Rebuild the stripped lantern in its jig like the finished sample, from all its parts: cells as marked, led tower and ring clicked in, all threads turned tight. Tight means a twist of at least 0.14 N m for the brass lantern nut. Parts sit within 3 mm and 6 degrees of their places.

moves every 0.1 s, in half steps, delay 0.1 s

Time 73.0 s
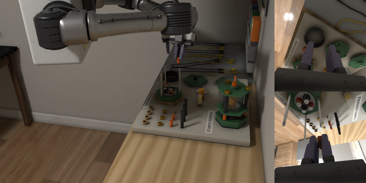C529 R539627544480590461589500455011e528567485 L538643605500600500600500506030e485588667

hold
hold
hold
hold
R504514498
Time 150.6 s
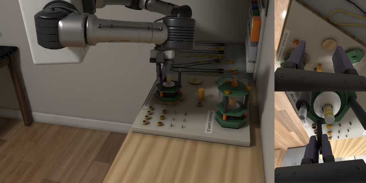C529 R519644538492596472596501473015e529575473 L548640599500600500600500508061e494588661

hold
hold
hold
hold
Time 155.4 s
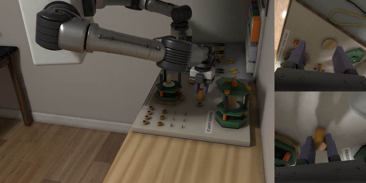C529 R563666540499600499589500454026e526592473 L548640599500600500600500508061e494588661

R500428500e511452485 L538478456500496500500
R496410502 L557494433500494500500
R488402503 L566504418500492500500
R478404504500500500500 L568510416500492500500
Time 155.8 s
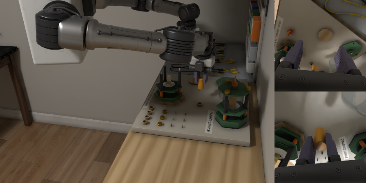C529 R562650540500600499589500454026e528583470 L557637589500600500599500511075e503589654

R465408509e506446480 L566512418500492500500
R453412509e504444480 L566516418500492498500
R439424510e502452482 L568518418500492498500
R424442513e501466490 L566520418500494500500
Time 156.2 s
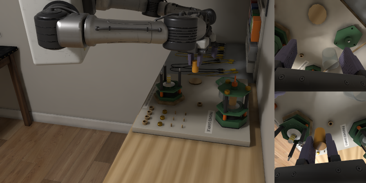C529 R554630542501600500589499454026e529572465 L571640571500600500599500517094e516593635

R412466518e500476496 L566522420500494500500
R406490517 L564526420500492498500
R414520516 L564530424500492498500
R428544513 L557534431500494498500
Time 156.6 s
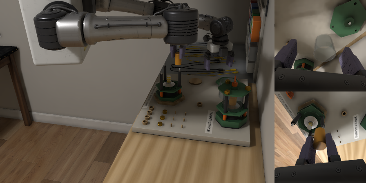C529 R535624545500600499589499454026e529566464 L585645554499600500598501522094e526595614

R457552508 L538536456
R482542502 L518536480500498498500
R498524502 L506524497
hold
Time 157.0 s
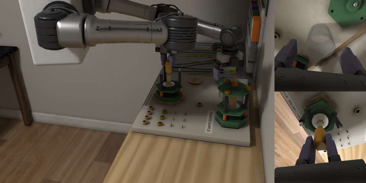C529 R527634546500600499589500454026e529572466 L592652546500600500597500525094e529596597

L502500500
R500500500
hold
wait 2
R500522500500500502500 L500516502
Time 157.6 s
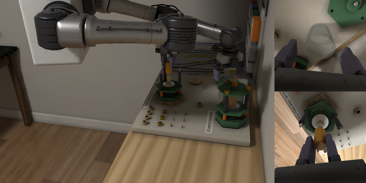C529 R528634546500600499589500454026e529573466 L592652545500600500597500525094e529597596

R500544500 L500530502498500500500
R498552500 L498538500
R500542500 L500532500500500500477
R502532498e498514502 L502518500
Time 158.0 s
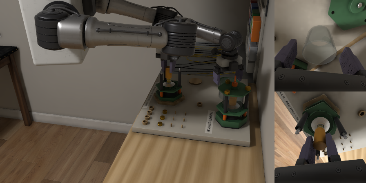C529 R527641546499600499589501454026e529577467 L592657546500600499597500525094e528599595

R500524500e499506506
R500514502
R500506500
hold
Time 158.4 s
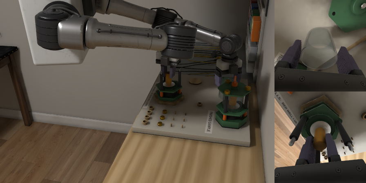C529 R528647546499600499589500454026e529580468 L592660546500600500597500525075e528600595

hold
L500500500500500500496
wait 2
R500502500500500502510
R500502500500500502509
hold
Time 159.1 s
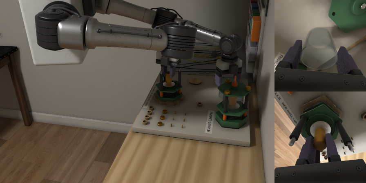C529 R528647546499600499589501454026e529580468 L592660546500600500597500525074e528600595

hold
hold
hold
R500488500 L500488500
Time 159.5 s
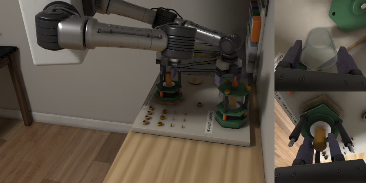C529 R528647546498600499589501454035e529580468 L592660546500600500597500525074e528600595

R500468500 L498466500e507478513
R502448498 L490438501
R502436498 L474416503
R494442481500498500500 L451410503
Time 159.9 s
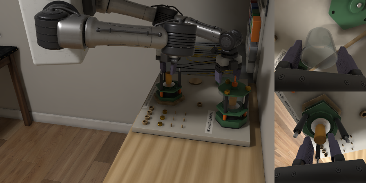C529 R528641546498600499589501454035e529576467 L591653546501600500597499525074e529596598

R485464450500494498500 L435414504
R479488422500492498500 L425422503
R477504407500492500500 L417428502
R475514403500492500500 L413434506
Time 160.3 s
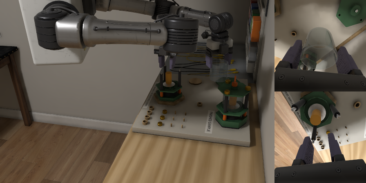C529 R525633537500600500590500457035e528571457 L579635547501600500597499525074e528592611

R473518403500492500500e475498407 L409440505e489482547
R473524405500492500500e470502411 L407446505
R477530409500492500500e466506414 L403448505e492472537
R479532426500494500500 L401454504e492464537
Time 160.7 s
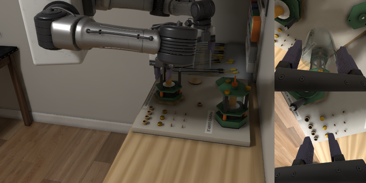C529 R520636516500600500593500462035e523571437 L560622548501600500597499525074e525588621

R487530450 L399460506e493464533
R494524475500498500500 L397472506e493464529
R497512490 L397490506e492478525
L417510504e492498515
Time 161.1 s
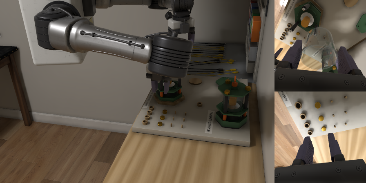C529 R516643505500600501594500465035e518574426 L539614549501600500597499525074e524581628

L456530502e493516507
L484532498
hold
hold
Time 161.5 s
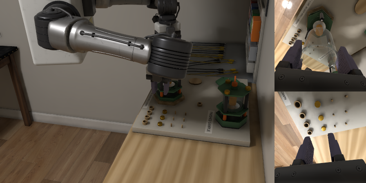C529 R516643504500600500594500465035e518574426 L527618550500600500597500525074e522582631

hold
hold
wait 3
L502518500
L502540498
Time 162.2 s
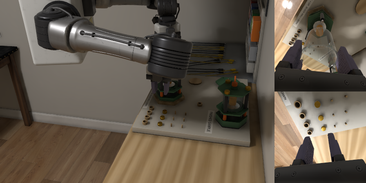C529 R516643504500600500594500465035e518574426 L527618549500600500597500525074e522582630

L500560498
L498570498
L498574500
L500570500
